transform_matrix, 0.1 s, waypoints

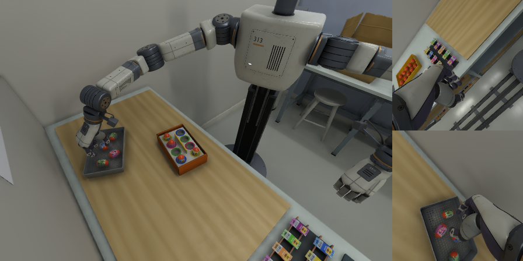R 691 -425 105, -22 -6 -97, 96 -17 -21, 25, tips 15 19 124, 15 74 125, 7 43 74, -10 40 66, -21 39 59. L 391 399 138, -27 16 -95, -82 48 31, 18, tips 15 -30 124, 21 -63 126, 4 -63 125, -13 -64 122, -28 -66 109. Base. Camera 897 130 688, -61 -35 -71, -52 86 2
right matrix: 0.156 0.963 -0.219 0.691 0.983 -0.172 -0.058 -0.425 -0.093 -0.206 -0.974 0.105; gripper: 0.025; thumb: 0.015 0.019 0.124; index: 0.015 0.074 0.125; middle: 0.007 0.043 0.074; ring: -0.010 0.040 0.066; little: -0.021 0.039 0.059
left matrix: -0.504 -0.820 -0.271 0.391 -0.864 0.478 0.159 0.399 -0.002 0.314 -0.949 0.138; gripper: 0.018; thumb: 0.015 -0.030 0.124; index: 0.021 -0.063 0.126; middle: 0.004 -0.063 0.125; ring: -0.013 -0.064 0.122; little: -0.028 -0.066 0.109
base: 0.000 0.000 0.000

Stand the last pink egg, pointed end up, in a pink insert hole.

right matrix: 0.514 0.828 -0.223 0.682 0.858 -0.501 0.115 -0.426 -0.016 -0.251 -0.968 0.111; gripper: 0.024; index: 0.015 0.075 0.125
left matrix: -0.499 -0.824 -0.268 0.392 -0.867 0.473 0.157 0.399 -0.003 0.310 -0.951 0.138; middle: 0.004 -0.062 0.125; ring: -0.013 -0.064 0.121
base: 0.000 -0.001 0.001
